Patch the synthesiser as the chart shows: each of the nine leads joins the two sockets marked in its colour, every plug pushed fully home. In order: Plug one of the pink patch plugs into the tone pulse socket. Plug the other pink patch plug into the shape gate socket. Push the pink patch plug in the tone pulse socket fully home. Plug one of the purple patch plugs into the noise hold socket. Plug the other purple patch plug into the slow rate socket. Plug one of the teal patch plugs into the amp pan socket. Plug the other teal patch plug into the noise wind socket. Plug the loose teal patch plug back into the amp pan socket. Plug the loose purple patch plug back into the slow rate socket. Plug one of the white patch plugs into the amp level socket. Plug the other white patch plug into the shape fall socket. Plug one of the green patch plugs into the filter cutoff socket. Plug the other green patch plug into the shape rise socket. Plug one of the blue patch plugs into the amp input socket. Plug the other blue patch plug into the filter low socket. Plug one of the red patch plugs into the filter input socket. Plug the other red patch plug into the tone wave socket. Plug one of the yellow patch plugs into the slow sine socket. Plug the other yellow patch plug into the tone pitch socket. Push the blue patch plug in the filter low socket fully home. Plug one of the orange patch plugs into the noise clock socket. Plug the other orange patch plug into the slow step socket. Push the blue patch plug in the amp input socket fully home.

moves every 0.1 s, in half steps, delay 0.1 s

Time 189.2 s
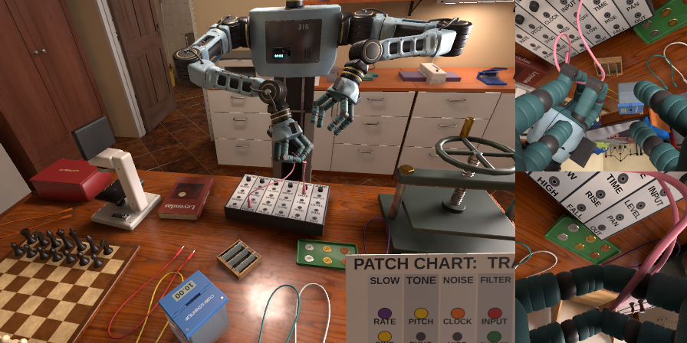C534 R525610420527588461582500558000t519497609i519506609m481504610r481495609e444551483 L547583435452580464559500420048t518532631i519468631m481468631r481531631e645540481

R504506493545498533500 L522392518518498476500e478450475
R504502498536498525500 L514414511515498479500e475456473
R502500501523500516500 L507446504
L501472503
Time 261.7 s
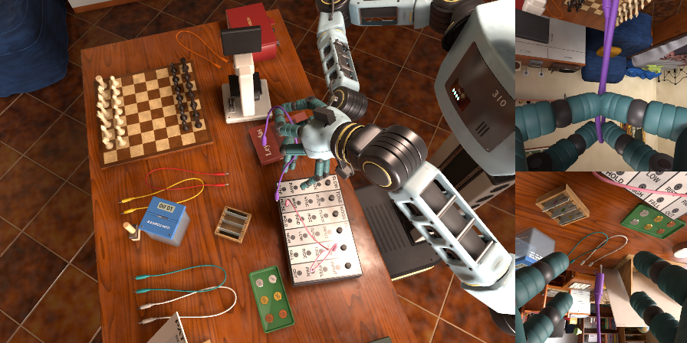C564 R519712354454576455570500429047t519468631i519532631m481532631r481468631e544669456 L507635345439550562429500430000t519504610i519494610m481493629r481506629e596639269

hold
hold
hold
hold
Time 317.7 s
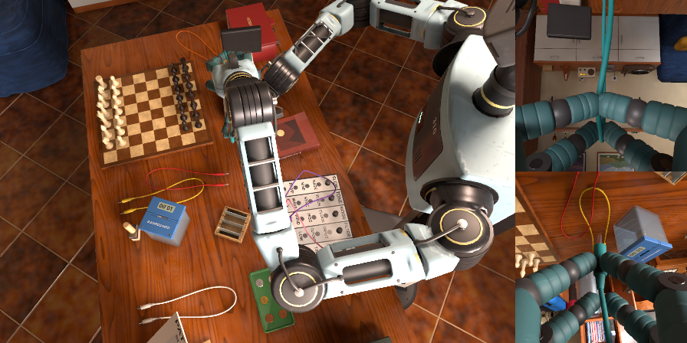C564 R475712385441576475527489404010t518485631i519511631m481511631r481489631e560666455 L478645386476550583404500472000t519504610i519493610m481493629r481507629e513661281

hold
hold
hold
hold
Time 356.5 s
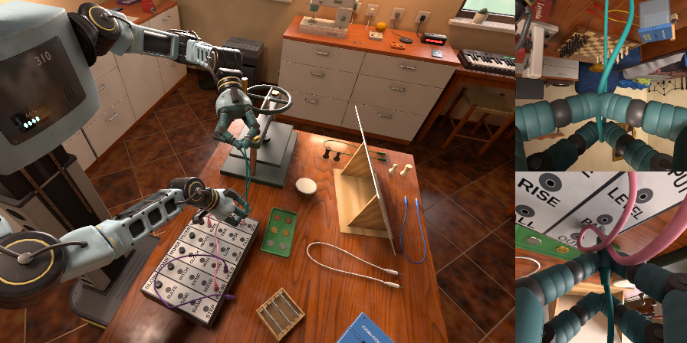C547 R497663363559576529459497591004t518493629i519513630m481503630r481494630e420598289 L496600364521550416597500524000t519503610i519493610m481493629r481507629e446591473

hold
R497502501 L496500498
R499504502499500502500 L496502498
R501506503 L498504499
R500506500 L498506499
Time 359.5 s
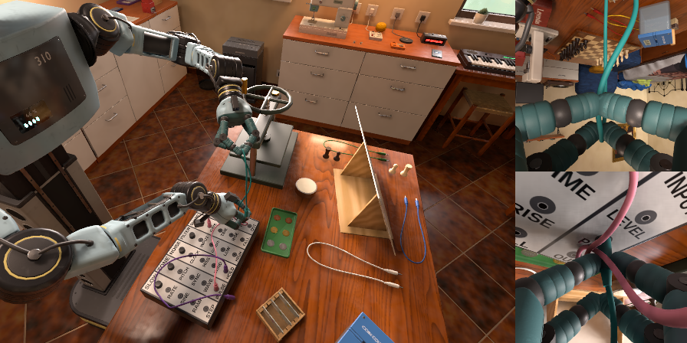C547 R498668363558576528459497591004t518494629i519513631m481503630r481494630e420601292 L496605364521550416597500524000t519503610i519493610m481493629r481507629e445592473

R498498499t501520488i500465476m500468475r500532475
R498500499t500503497i500483491m500489491r500512491
R498502499t500482502i500509499m500518500r500485500
Rt500475502i500519500m500528501r500474501
R497492496t500475502i500522501
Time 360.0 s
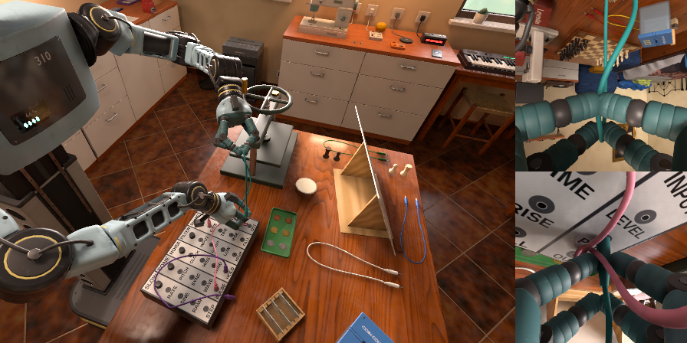C547 R498668364558576529459497591008t518489629i519513630m481506629r481492629e420601292 L496605364521550416597500524000t519503610i519493610m481493629r481507629e445592473

R494478495t500481500i500515501 L502502496
R490450493t500488499i500505500 L512506495
R484426492t500499500i500501500m500503500 L522510491
R478408491t500505500 L532514489
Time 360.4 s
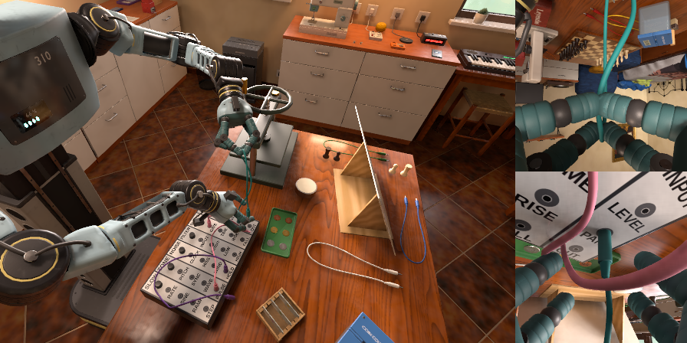C547 R497665363558576528459497591054t518462630i519533631m481530631r481469631e420599290 L497605363521550416597500524000t519503610i519493610m481493629r481507629e445593473

R469402487t500507501e499456453 L537516489
R446406474e487456440 L537514487
R431418459500502500500 L535512488
R457452443498510499500 L524506492
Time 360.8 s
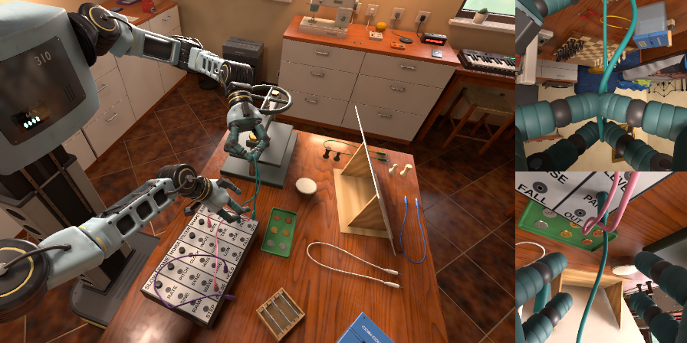C547 R493650361558576528459497591049t518467631i519533631m481532631r481468631e419593282 L503608362521550416597500524000t519503610i519493610m481493629r481507629e447595469

R501488429497520501500 L512504493
R541518426496526500500 L505502498
R556530432496528500500
R543524454 L500500500498500499500
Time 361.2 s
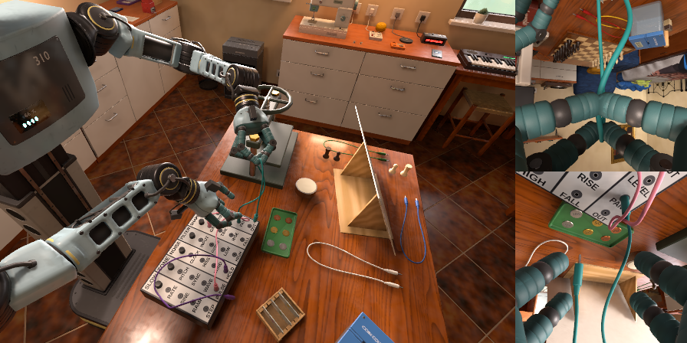C547 R490645350561576522468498595048t518468631i519533631m481532631r481468631e415590275 L507609360521551416597500524000t519503610i519493610m481493629r481507629e449596466

R521512475498510499500
R504502491
hold
hold
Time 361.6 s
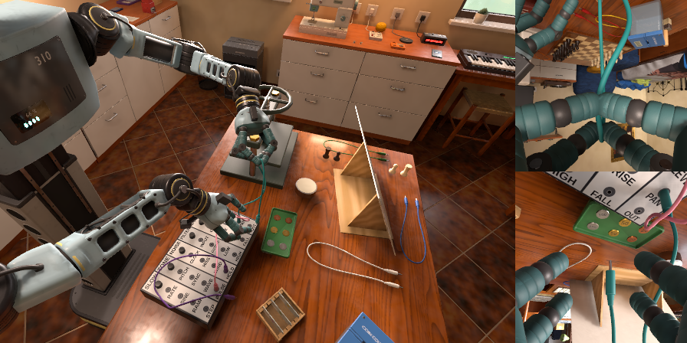C547 R496648344562576516475500597048t518468631i519533631m481532631r481468631e415591276 L507609361521550416597500524000t519503610i519493610m481493629r481507629e449596466

hold
hold
hold
R498500499
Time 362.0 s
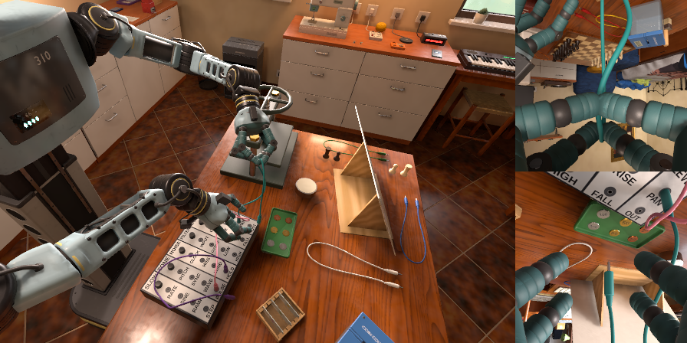C547 R496648344563576516476500597048t518468631i519533631m481532631r481468631e415591276 L507609361521550416597500524000t519503610i519493610m481493629r481507629e449596466

hold
hold
hold
hold
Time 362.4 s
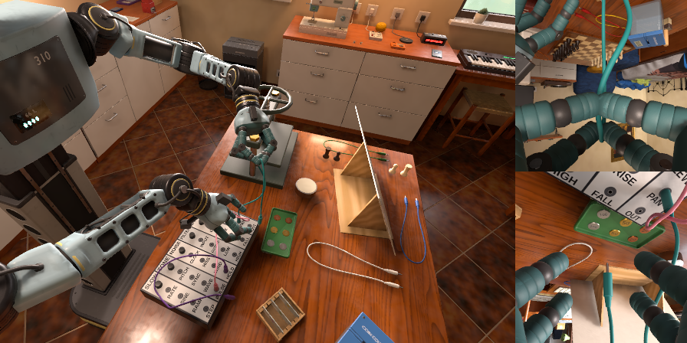C547 R496649344563576516476500597048t518468631i519533631m481532631r481468631e415591276 L507609360521550416597500524000t519503610i519493610m481493629r481507629e449596466

hold
hold
hold
R517494511499500502500t500505500i500493500m500495500r500507500
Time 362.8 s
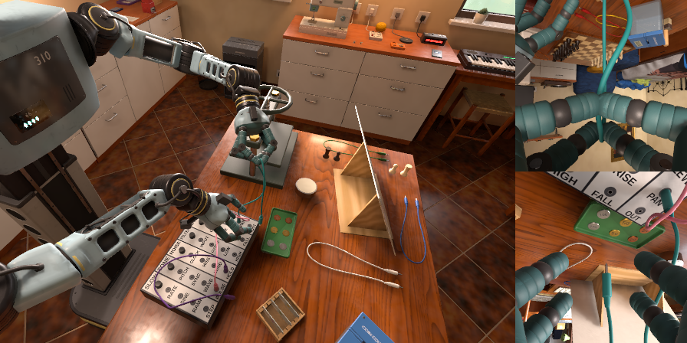C547 R496649344563576516476500597048t518468631i519533631m481532631r481468631e415591276 L507609360521550416597500524000t519503610i519493610m481493629r481507629e449596466

R539490521i500490500r500510500
R555490525497502501500t500505500i500494500m500495500r500505500
R558492522t500505500i500495500m500495500r500505500
R556496517t500505500i500497500m500495500 L497498501
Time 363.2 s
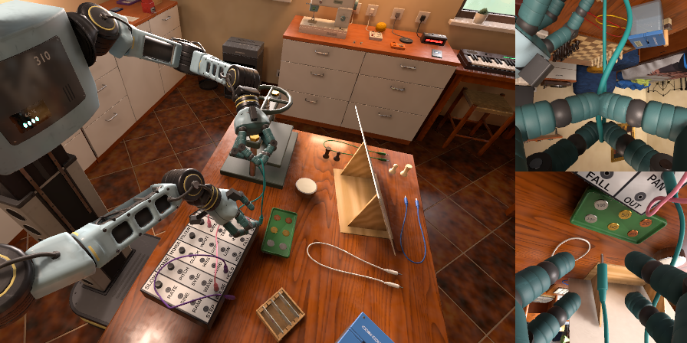C547 R503648347562577515476501597036t518473631i519525631m481527631r481475631e419591280 L507609360521550416597500524000t519503610i519493610m481493629r481507629e449596466

R553496515500500500500t500503499i500496499m500495499r500505499
R544496510t500512496i500482494m500482494r500518494
R534496508t500505498i500493498m500493498r500507498
Rt500511497i500485495m500485495r500515495
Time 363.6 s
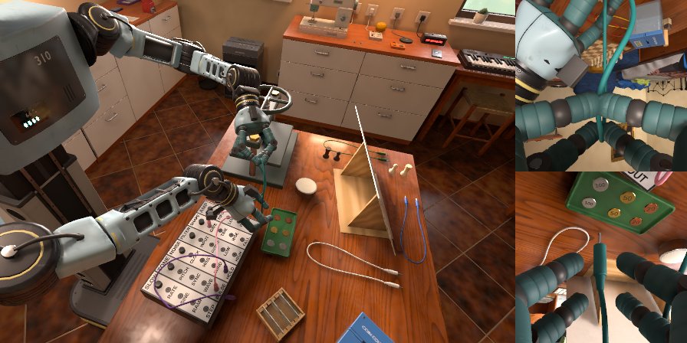C547 R512648349561578515476501597017t518482629i519515628m481516629r481485629e424590288 L507609361521550416597500524000t519503610i519493610m481493629r481507629e449596466

R508498502t500494502i500509503m500508503r500491503
R500498500
hold
Rt500497501
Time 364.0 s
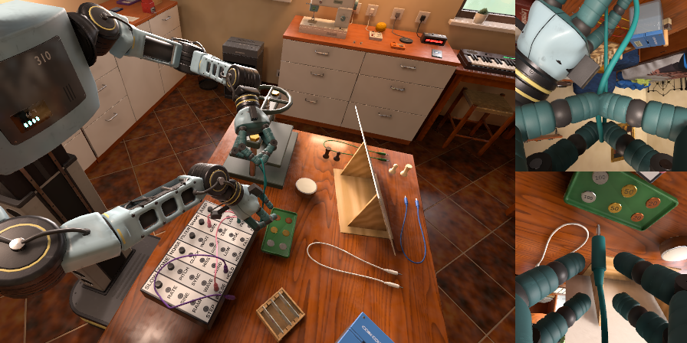C547 R514647350562577515476501597023t518479630i519519630m481519630r481482630e425590290 L507609361521550416597500524000t519503610i519493610m481493629r481507629e449596466

hold
hold
R499498497t500505500i500496500m500495500r500505500
R500498496r500505500
Rt500505500i500496500r500505500
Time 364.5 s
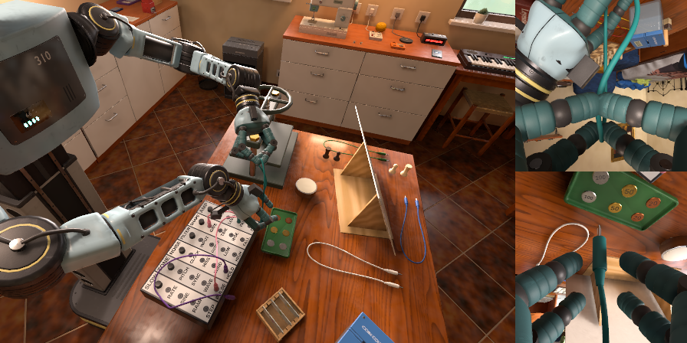C547 R514647350562577514476501597024t518480631i519520631m481520631r481480631e425590290 L507609361521550416597500524000t519503610i519493610m481493629r481507629e449596466

Rt500505500i500496500m500495500r500505500
Rt500505500i500496500m500495500r500505500
Rt500505500i500496500r500505500
Rt500505500i500496500m500495500r500505500
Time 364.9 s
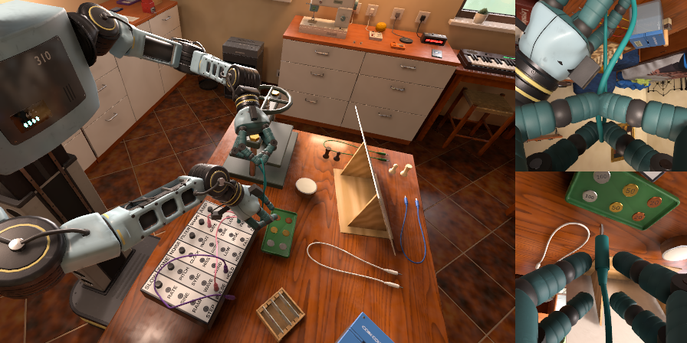C547 R514647349562577515476501597013t518486631i519516631m481514631r481486631e425590290 L507609361521550416597500524000t519503610i519493610m481493629r481507629e449596466

Rt500505500i500496500m500495500r500505500
Rt500505500i500496500r500505500
Rt500499500i500501500m500495500r500505500
R496498498m500495500r500505500 L496498498
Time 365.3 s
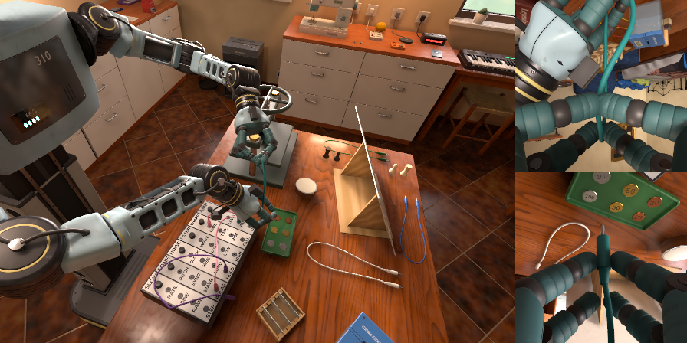C547 R514647349562577515476501597008t518490632i519514632m481509631r481492631e425590290 L507609361521550416597500524000t519503610i519493610m481493629r481507629e449596466

R490498493m500495500r500505500 L492500494
R469496481m500495500r500506500 L471504481
R443494461501500498500m500494500 L448510465
R416492443t500505498i500493498m500491496r500509496e451496414 L422516450
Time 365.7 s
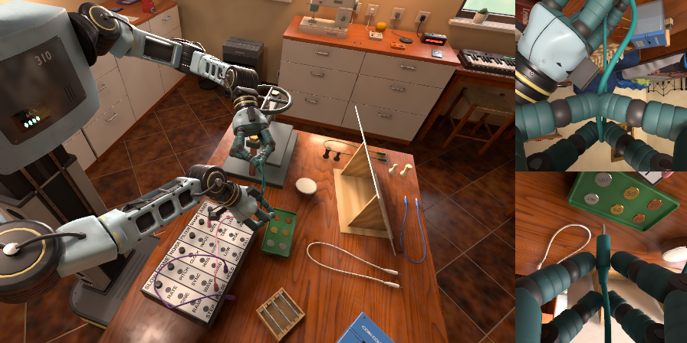C547 R512647348562577515476501597010t518488631i519515631m481507632r481494633e424590289 L505610359521550416597500524000t519503610i519493610m481493629r481507629e448596466

R400492431504502497500t500516492i500476488m500475484r500525484e435494401 L406518438
R392492425t500525485i500464477m500463470r500538470 L397520434
R389494426504502497500t500523485i500467475m500460465r500540465 L397522434
R399502433t500521487i500469477m500460467 L405524440
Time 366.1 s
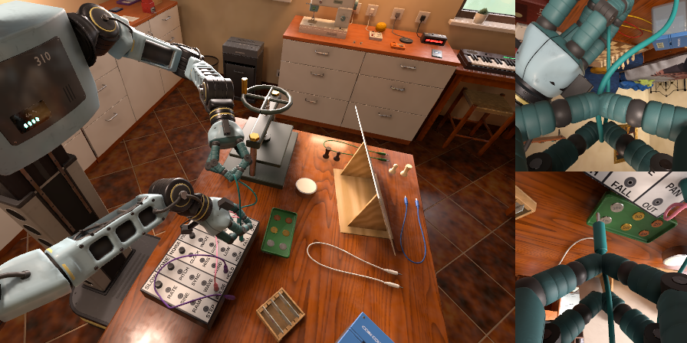C547 R496646337563576515477500597000t518496628i519506628m481505632r481496632e414589273 L490613349521550416597500524000t519503610i519493610m481493629r481507629e447599465

R416518443 L417526446
R445544462 L438530458
R469570481 L459536471
R486578493500500500500 L476540481
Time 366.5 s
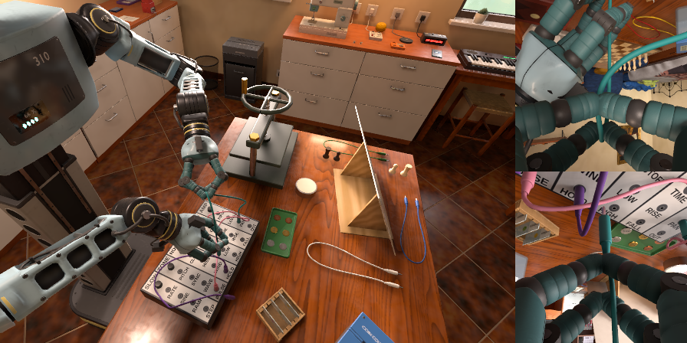C547 R483649328564575516477499597000t518496628i519506628m481505631r481496632e401589262 L477618340521550416597500524000t519503610i519493610m481493629r481507629e446606459

R494572499 L487542489
R496556500 L491536496e493508496
R494538499 L494528499
R496520500 L497518501
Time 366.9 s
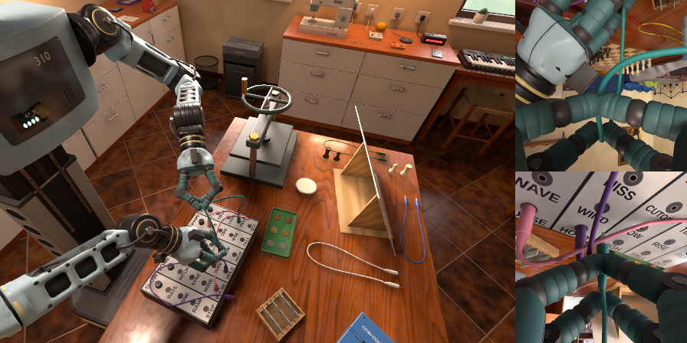C547 R482661327564575516477499597000t518496628i519506628m481505631r481496632e400595264 L475625338521550416597500524000t519503610i519493610m481493629r481507629e443610458

hold
R497502501
hold
hold
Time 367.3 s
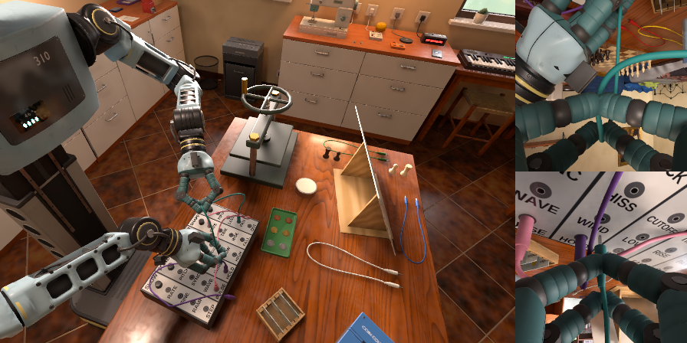C547 R482663327564575516477499597000t518496628i519506628m481505631r481496632e399596264 L475626338521550416597500524000t519503610i519493610m481493629r481507629e443610458

hold
hold
hold
L499498502
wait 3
Rm500461468r500539467
Rt500510494i500480488m500473481r500527480
Rt500489502i500505500m500502496r500498496
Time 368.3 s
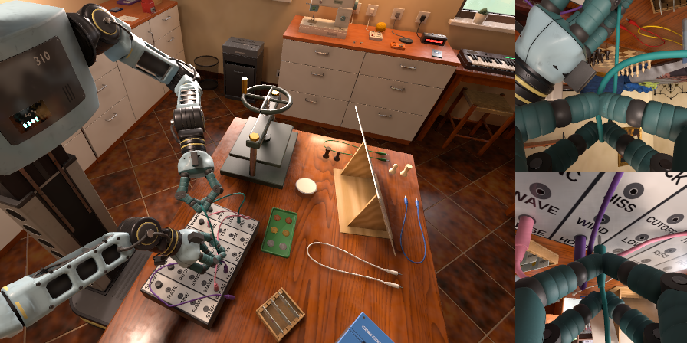C547 R482663327564575516477499597000t518496628i519506628m481505631r481496632e399596264 L475626339521550416597500524000t519503610i519493610m481493629r481507629e443610458

Rt500475503i500524503m500524499r500475499
Rt500472503i500526503m500526500r500473500
Rt500475501 L497500501
Rt501483500
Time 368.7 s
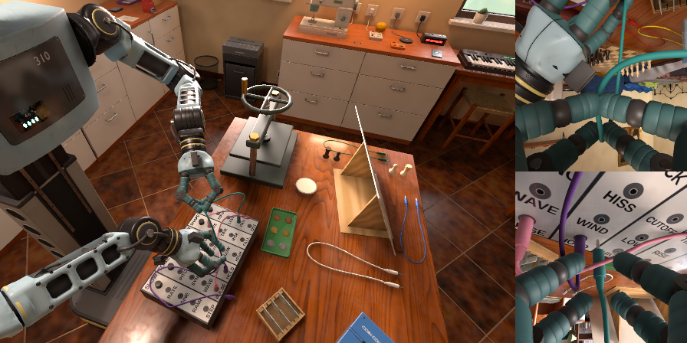C547 R482663327564575516477499597030t518476631i519522630m481521631r481479631e399596264 L475626339521550416597500524000t519503610i519493610m481493629r481507629e443610458

Rt501489499
hold
R498496499t500498500 L499496502
R494492499t500501500 L499492502
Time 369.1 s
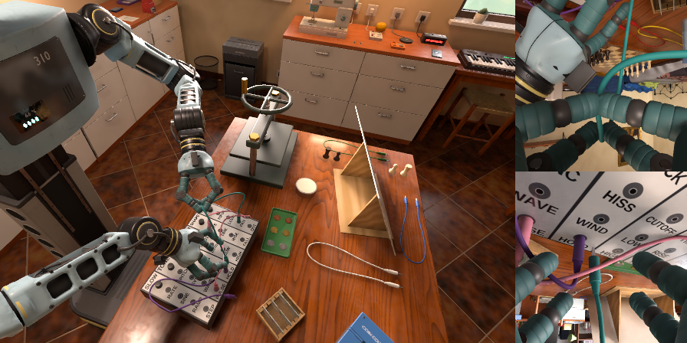C547 R482663327564575516477499597055t519460630i519531631m481531631r481468631e399596264 L475626339521550416597500524000t519503610i519493610m481493629r481507629e443610458

R484476497t500503501 L501480503
R474462494t500504501 L502468505
R468450493t500504501 L505458507
R469446496t500503500 L510454512
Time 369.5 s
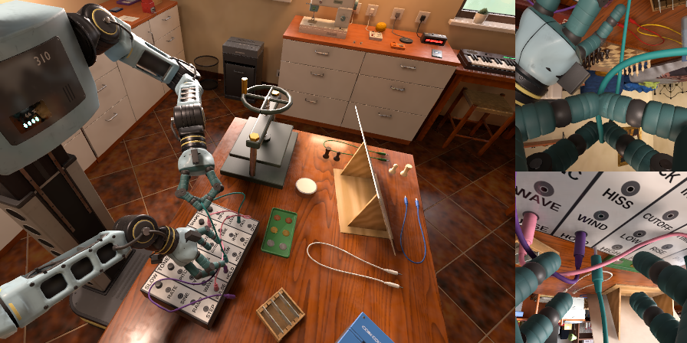C547 R480660327564575516477499597052t519463631i519531631m481532631r481468631e398595263 L475624339521550416597500524000t519503610i519493610m481493629r481507629e444609458

R489454508t500503500 L525456521
R512466521 L544464533
R535478537499498502500 L565470545
R549486546e558496535 L576474553
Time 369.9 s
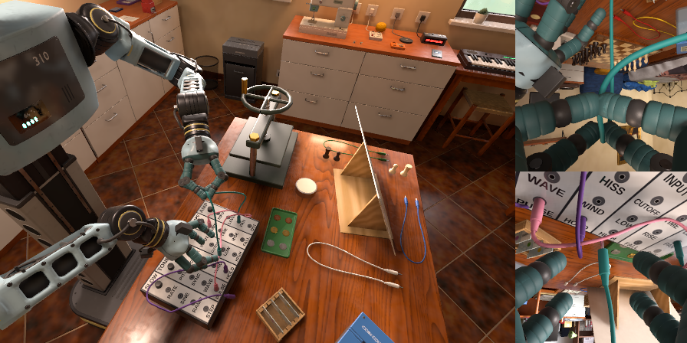C547 R477652328564575516477499597048t519467631i519531631m481532631r481468631e397592260 L479617342521550416597500524000t519503610i519493610m481493629r481507629e446605460

R555488552e563498544 L583476558
R557488552 L583476558
R555488552 L581476558
R554488549497498501500 L578476554
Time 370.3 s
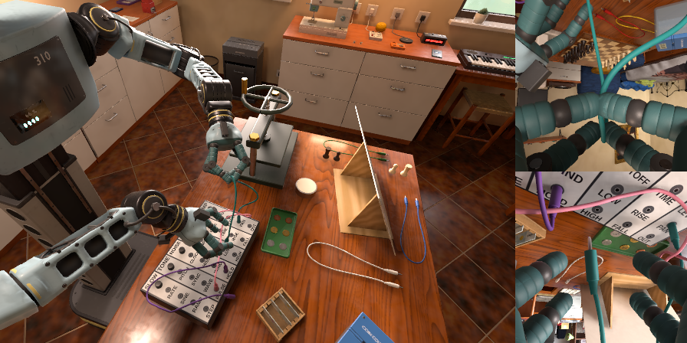C547 R486650336563576516477499597048t519467631i519531631m481532631r481468631e407592267 L493613351521550416597500524000t519503610i519493610m481493629r481507629e447599465

R545490540 L568480547
R535492533 L553484537
R520494519 L531490522
hold
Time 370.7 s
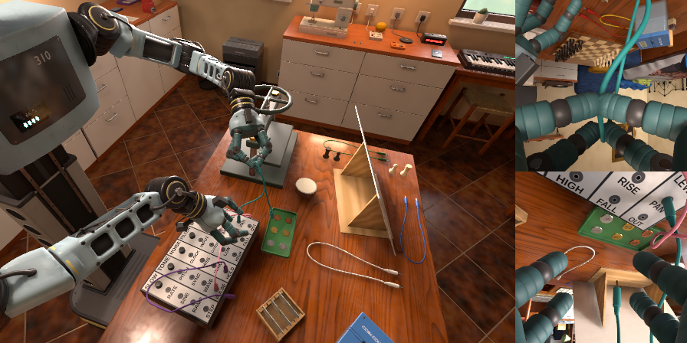C547 R495649343562577515476500597048t519467631i519531631m481532631r481468631e414592275 L505610360521550416597500524000t519503610i519493610m481493629r481507629e448596466

hold
hold
hold
R498500499
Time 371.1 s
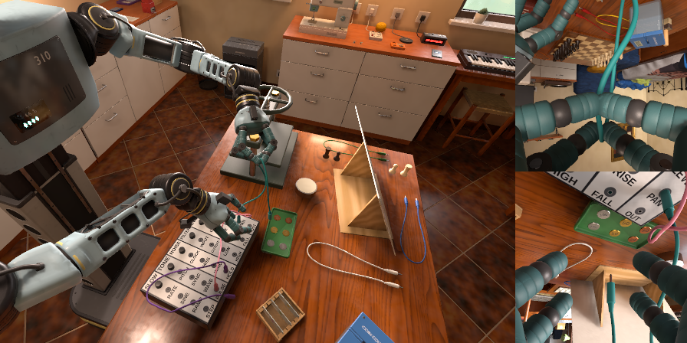C547 R496649344563576515476500597048t519467631i519531631m481532631r481468631e415592276 L507609361521550416597500524000t519503610i519493610m481493629r481507629e449595466

hold
hold
hold
hold
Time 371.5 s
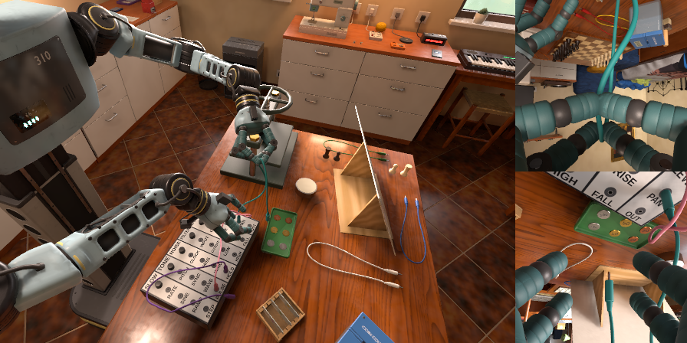C547 R496649344563576515476500597048t519467631i519531631m481532631r481468631e415592276 L507609361521550416597500524000t519503610i519493610m481493629r481507629e449595466

hold
hold
hold
L496498498
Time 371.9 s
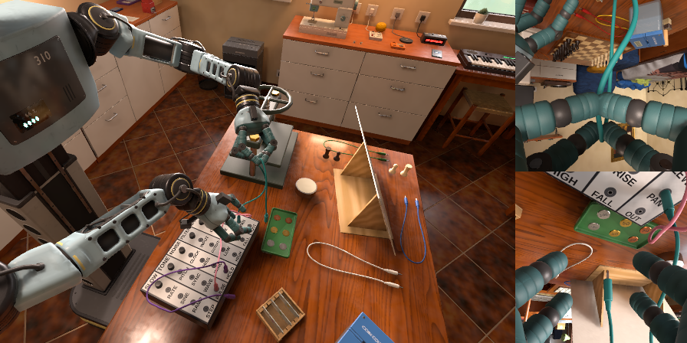C547 R496649344563576515476500597048t519467631i519531631m481532631r481468631e415592276 L507609361521550416597500524000t519503610i519493610m481493629r481507629e449595466

hold
hold
hold
hold
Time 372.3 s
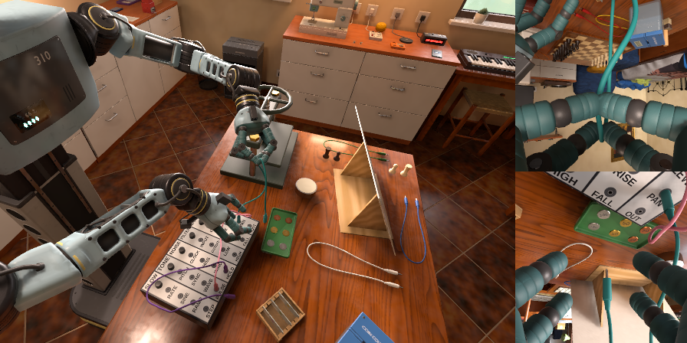C547 R496649344563576515476500597048t519467631i519531631m481532631r481468631e415592276 L507609361521550416597500524000t519503610i519493610m481493629r481507629e449595466

hold
hold
hold
hold
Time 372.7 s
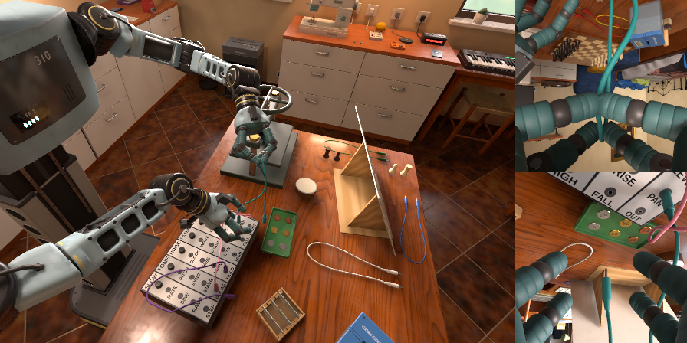C547 R496649344563576515476500597048t519467631i519531631m481532631r481468631e415592276 L507609361521550416597500524000t519503610i519493610m481493629r481507629e449595466

hold
R522494509t500508500i500492500m500495500r500508500
R548490519t500511500i500491500r500510500
R565488526t500505500i500496500r500505500
R568490525t500504500i500496500m500495500r500505500
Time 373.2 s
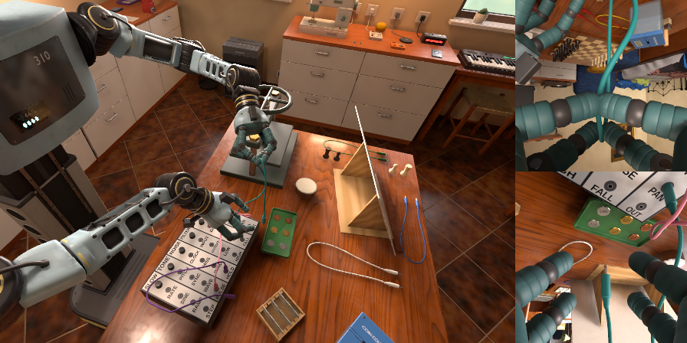C547 R499648345562577515476500597037t519474631i519526631m481529631r481473631e417591279 L507609361521550416597500524000t519503610i519493610m481493629r481507629e449595466

R565492521m500495500
R563494517
R552496512t500506498i500492498m500492498r500509497
R540496509t500501500i500500501m500499500r500501500
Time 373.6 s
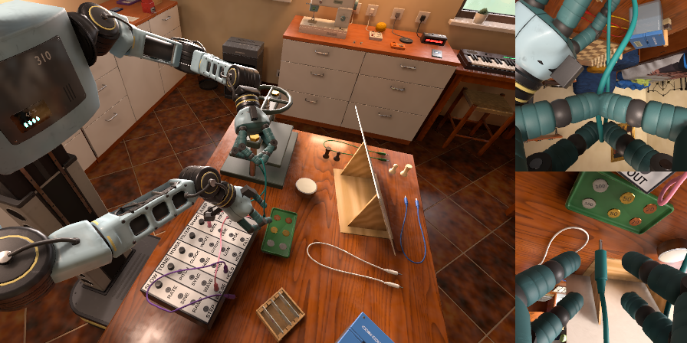C547 R511647349562577515476500597029t519477631i519523631m481524631r481478631e423590287 L507609361521550416597500524000t519503610i519493610m481493629r481507629e449595466

R522496504i500500501r500499500
Rm500502501
Ri500501500
R498498499
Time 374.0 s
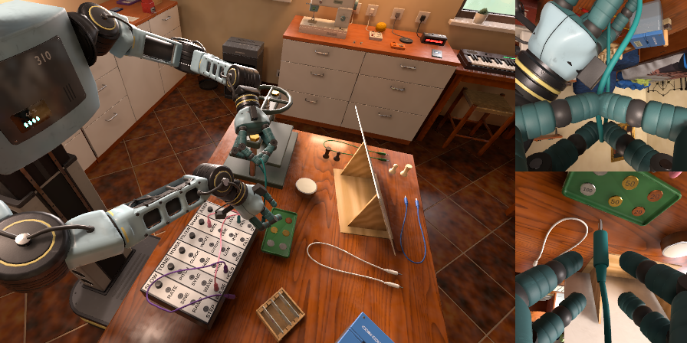C547 R517647350562577515476500597027t519479631i519522631m481522631r481479631e425590292 L507609361521550416597500524000t519503610i519493610m481493629r481507629e449595466

hold
hold
R492500498
R488500496
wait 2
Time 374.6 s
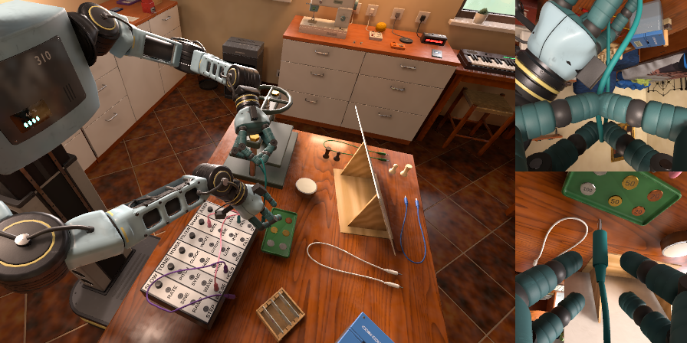C547 R516647350563576515476500597027t519479631i519522631m481522631r481479631e425590292 L507609361521550416597500524000t519503610i519493610m481493629r481507629e449595466

hold
hold
R496498498t500505500i500495500m500495500r500504500
R495498497
Rt500505500m500495500
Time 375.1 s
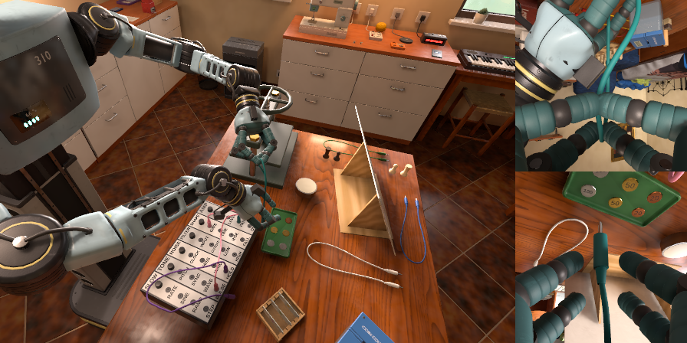C547 R516647350563576515476500597023t519481631i519520631m481520631r481480631e425590291 L507609361521550416597500524000t519503610i519493610m481493629r481507629e449595466

Rt500505500i500495500m500495500r500504500
Rt500505500i500495500m500495500r500504500
Rt500505500m500495500
Rt500505500i500495500m500495500r500504500
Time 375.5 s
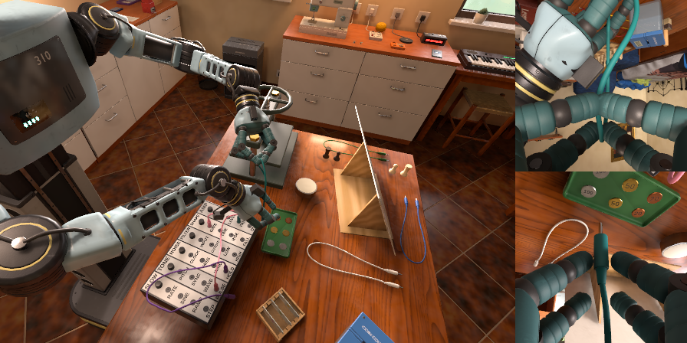C547 R515647350563576515476500597011t519487631i519514631m481514631r481485631e425590291 L507609361521550416597500524000t519503610i519493610m481493629r481507629e449595466

R496498498t500505500i500495500m500495500r500504501
Rt499500500i500501500m500495500
Ri500500499m500495500r500504500
R495498497i500500499m500495500r500505500 L495500497
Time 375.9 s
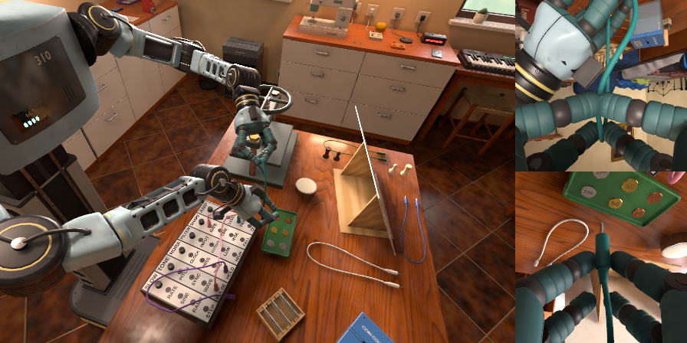C547 R515647350563576515476500597009t519489632i519514632m481509631r481488631e425590291 L507609361521550416597500524000t519503610i519493610m481493629r481507629e449595466

R490498493m500496500r500506500 L490502493
R469496478r500505500 L469506481
R442494460t501507497i500491497m500492496r500508496 L446510465
R415492442501502498500t501517492i500476488m500476486r500523486 L422516450
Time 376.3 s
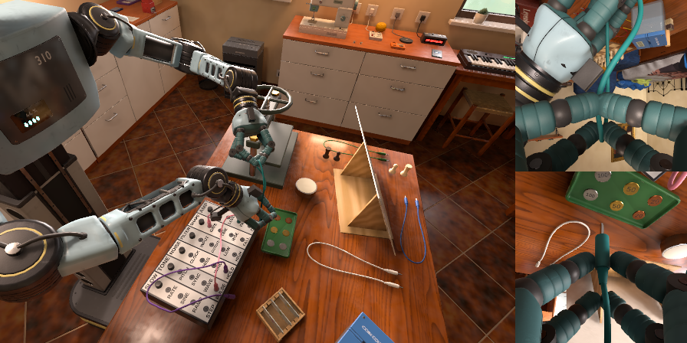C547 R513647348563576515476500597009t518489631i519514631m481506632r481493632e424590289 L505610359521550416597500524000t519503610i519493610m481493629r481507629e448596466

R398492432t500525485i500464476m500465472r500534473e438496405 L405518440
R389492426503502499500t500526483i500462472m500463469r500536470 L397522434
R389494426t500525484 L397522434
R398504432503500499500t500520487i500468476m500463469r500536471 L405524440
